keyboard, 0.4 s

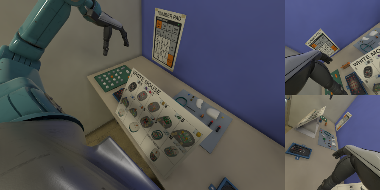R 490 335 -82, 0 100 0, -18 0 98, 96, tips 15 -12 123, 21 106 124, 4 106 125. L -113 219 483, 0 100 0, -67 0 -75, 96, tips 15 12 123, 21 -106 124, 4 -106 125. Base. Head 42 47. Camera 1403, 0 73 68, 100 0 0

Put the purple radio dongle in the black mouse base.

B 15 48 14.0
